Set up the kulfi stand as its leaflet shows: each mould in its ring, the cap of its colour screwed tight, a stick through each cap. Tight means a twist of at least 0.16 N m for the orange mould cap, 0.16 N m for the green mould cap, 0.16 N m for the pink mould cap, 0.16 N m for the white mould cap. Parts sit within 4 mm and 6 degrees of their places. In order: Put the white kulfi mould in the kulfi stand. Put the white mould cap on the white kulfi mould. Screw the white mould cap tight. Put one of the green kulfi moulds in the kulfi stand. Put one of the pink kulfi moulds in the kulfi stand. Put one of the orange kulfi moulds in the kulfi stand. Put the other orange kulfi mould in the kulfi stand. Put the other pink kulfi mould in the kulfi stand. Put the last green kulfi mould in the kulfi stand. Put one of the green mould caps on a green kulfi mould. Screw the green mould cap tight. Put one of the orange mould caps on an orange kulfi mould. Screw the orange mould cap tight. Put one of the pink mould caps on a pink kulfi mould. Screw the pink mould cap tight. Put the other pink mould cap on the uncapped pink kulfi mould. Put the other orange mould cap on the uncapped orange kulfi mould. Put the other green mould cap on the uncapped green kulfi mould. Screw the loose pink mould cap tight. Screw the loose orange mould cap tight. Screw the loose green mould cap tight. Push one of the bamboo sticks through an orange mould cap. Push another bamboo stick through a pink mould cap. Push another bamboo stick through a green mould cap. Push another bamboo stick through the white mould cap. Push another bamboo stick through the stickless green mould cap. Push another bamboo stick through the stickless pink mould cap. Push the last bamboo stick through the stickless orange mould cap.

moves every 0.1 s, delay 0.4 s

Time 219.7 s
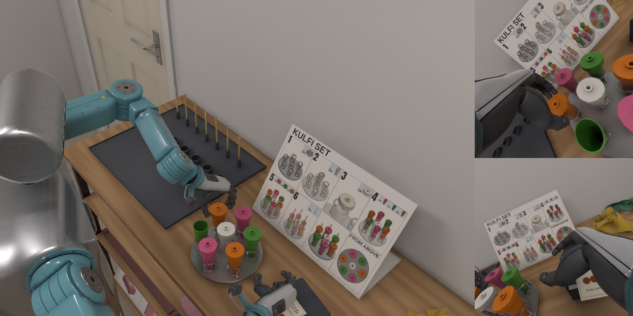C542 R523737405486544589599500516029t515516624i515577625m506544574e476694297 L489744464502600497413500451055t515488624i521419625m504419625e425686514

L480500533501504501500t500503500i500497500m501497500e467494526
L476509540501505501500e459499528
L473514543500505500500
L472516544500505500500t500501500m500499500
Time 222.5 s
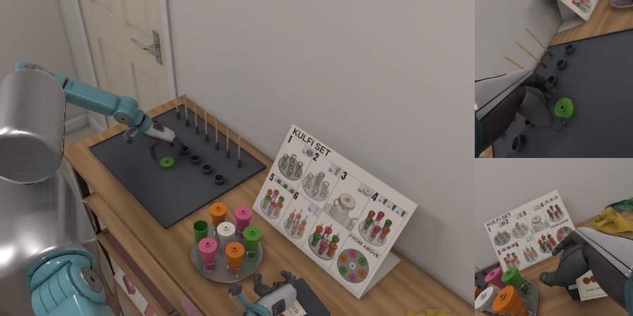C542 R523737405486544589599500516029t515516624i515577625m506544574e476694297 L442762540500600500402500480059t515490624i521417625m504417625e352684534

Li500499500
hold
Lt500495500i500505500m500505500
hold
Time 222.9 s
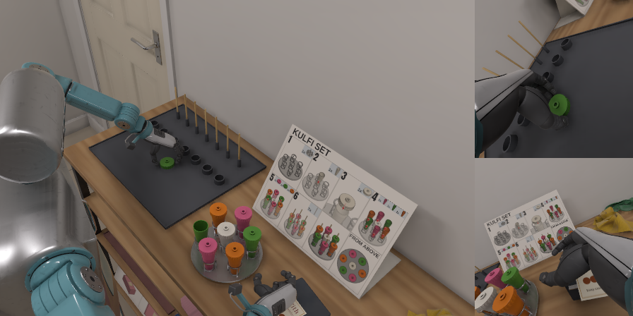C542 R523737405486544589599500516029t515516624i515577625m506544574e476694297 L442768540500600500402500480054t515487624i521418625m504418625e355685534

Li500505500m500505500
Lt500496500i500505500m500505500
Lt500496500i500505500m500505500
Lt500501500i501500500m500505500
Lt500497500i500501500m499500500
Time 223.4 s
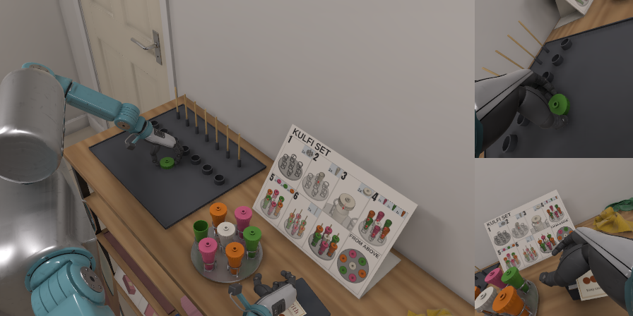C542 R523737405486544589599500516029t515516624i515577625m506544574e476694297 L442768540500600500402500480048t515485624i521422625m504422625e355685534

Lt501491499i500504499m500501499
Lt501485498i499508499m500502499
hold
Lt501486498i500510499m500505499
L501499497500501500500m500506499
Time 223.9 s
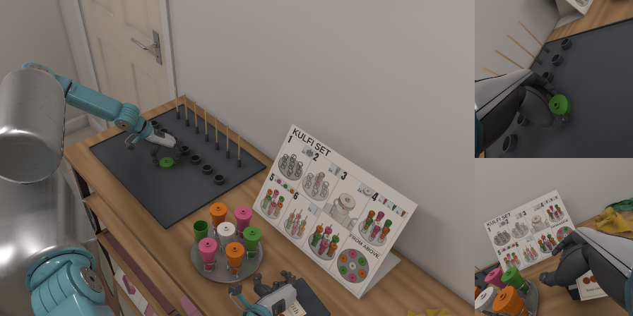C542 R523737405486544589599500516029t515516624i515577625m506544574e476694297 L442768540500600500402500480045t515485625i521424625m504426626e355685534

L503498492500502500500
L507494484500505500500
L510490475500507500500
L513487466500509500500
